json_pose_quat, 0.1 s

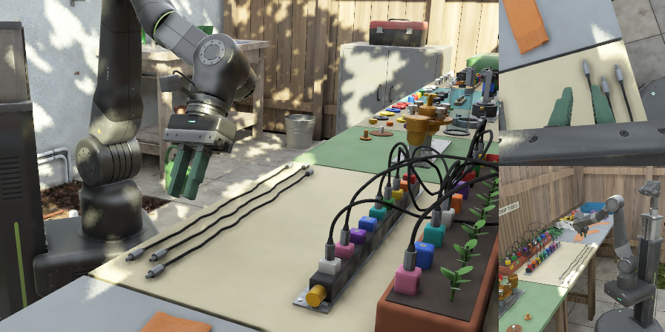R 96 -498 120, -41 -34 -84, -49 86 -11, 24. Base. Camera -136 -1300 405, 38 88 -28, 92 -39 1
{"arm": {"position": [0.096, -0.498, 0.120], "rotation": [0.252, 0.233, -0.932, 0.120], "gripper": 0.024}, "base": [0.000, 0.000, 0.000]}

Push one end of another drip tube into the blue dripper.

{"arm": {"position": [0.068, -0.512, 0.079], "rotation": [0.324, 0.279, -0.895, 0.123]}}
